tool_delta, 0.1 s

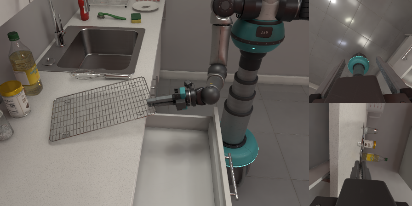R -16 653 787, -98 18 2, -18 -98 0, 5. L 666 489 703, -1 100 0, -86 -1 -52, 80. Camera 1631, 0 64 77, 100 0 0

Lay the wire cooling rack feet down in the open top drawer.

R502543481500504500495 L500500500
